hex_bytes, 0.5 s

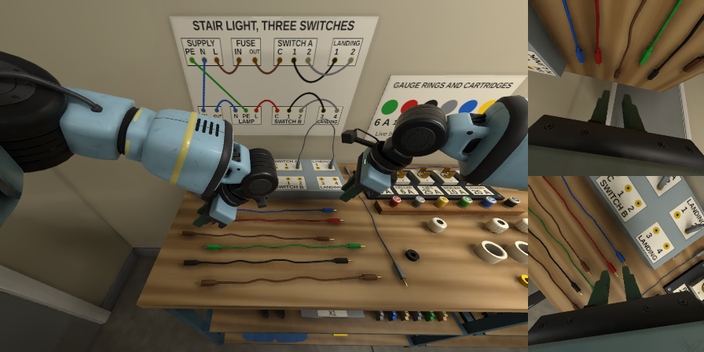R 215 346 322, -24 95 19, 41 -8 91, 23. L -156 375 266, -70 71 2, -2 0 -100, 23. Base. Head 0 42. Camera 465, 0 67 74, 100 0 0

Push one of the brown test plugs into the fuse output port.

7DC5567EE96462B49FC96900814922811795837C96800800800800800
